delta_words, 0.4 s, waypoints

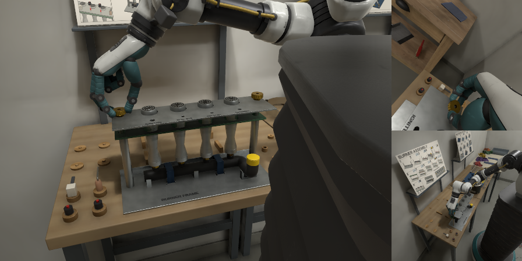R -152 201 520, 0 100 0, -96 0 -28, 16, tips 16 34 123, 25 65 125, 6 66 125, -10 41 57, -22 41 52. Base. Camera 393, -1 44 90, 100 2 0

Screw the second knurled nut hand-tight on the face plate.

R right 1 near 2 cw 10 close 15t504531485i496482494m500481492r499502499l500501500 B500500500
